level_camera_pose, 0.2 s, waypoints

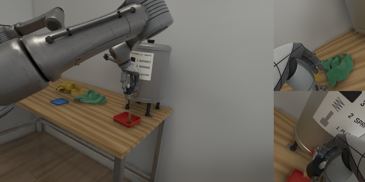R -22 249 847, 0 100 0, 61 0 79, 37, tips 14 25 134, 25 78 135, 7 78 135, -11 73 132. L -347 154 947, 0 100 0, -36 0 -93, 36, tips 14 -25 134, 25 -76 135, 6 -77 135, -11 -77 131. Camera 1226, 3 29 96, 99 -10 0
R495562462500600500561500579037t500500500i500500500m500500500r500500500 L413539487500600500464500407036t500500500i500500500m500500500r500500500

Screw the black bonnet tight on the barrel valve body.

R494562462500600500585500553021t505542483i497475492m500486496 Lm500500499
